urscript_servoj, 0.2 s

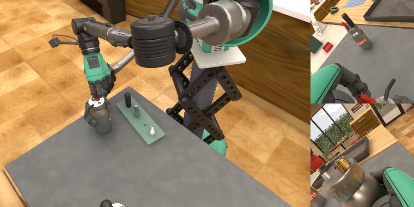R joints 26 -2 -42 56 104 -32 -16, 459 201 92, -29 92 -26, 95 30 1, 49, tips 15 13 123, 21 76 125, 5 78 125, -12 83 121, -27 87 108. L joints 100 32 -110 95 84 -108 161, 453 192 226, 1 -1 -100, 17 -98 1, 5, tips 16 -36 124, 24 -58 126, 7 -54 124, -10 -43 56, -22 -42 51. Torso joints 363. Base. Camera 355 781 794, -12 -66 -74, -98 18 1
servoj([0.4585, -0.0347, -0.7304, 0.9795, 1.8150, -0.5663, -0.2767]) # right
rq_move(125) # right
set_thumb([0.015, 0.013, 0.123]) # right
set_index([0.021, 0.076, 0.125]) # right
set_middle([0.005, 0.078, 0.125]) # right
set_ring([-0.012, 0.083, 0.121]) # right
set_little([-0.027, 0.087, 0.108]) # right
servoj([1.7377, 0.5538, -1.9264, 1.6627, 1.4634, -1.8870, 2.8162]) # left
rq_move(242) # left
set_thumb([0.016, -0.036, 0.124]) # left
set_index([0.024, -0.058, 0.126]) # left
set_middle([0.007, -0.054, 0.124]) # left
set_ring([-0.010, -0.043, 0.056]) # left
set_little([-0.022, -0.042, 0.051]) # left
set_torso([0.363])
set_base([0.000, 0.000, 0.0000])

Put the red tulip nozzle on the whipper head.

servoj([0.4608, -0.0349, -0.7336, 0.9758, 1.8120, -0.5653, -0.2706]) # right
rq_move(164) # right
set_thumb([0.017, 0.054, 0.113]) # right
set_index([0.020, 0.054, 0.120]) # right
set_middle([0.005, 0.063, 0.120]) # right
set_ring([-0.012, 0.075, 0.120]) # right
set_little([-0.026, 0.086, 0.108]) # right
servoj([1.7373, 0.5548, -1.9265, 1.6634, 1.4617, -1.8863, 2.8154]) # left
rq_move(255) # left
set_thumb([0.017, -0.039, 0.123]) # left
set_index([0.023, -0.054, 0.124]) # left
set_middle([0.007, -0.055, 0.124]) # left
set_base([0.000, 0.000, -0.0001])
